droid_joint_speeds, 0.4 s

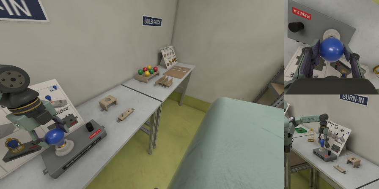R joints -63 108 65 114 62 104 -85, 614 11 141, 0 0 -100, -45 89 0, 58. Torso joints 588. Base. Camera 216 -65 485, 56 -61 -57, -73 -68 0

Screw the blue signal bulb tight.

[0.01, -0.03, -0.01, 0.00, 0.02, 0.02, 2.16, 0.54, -0.001, 0.000, 0.000, 0.000]
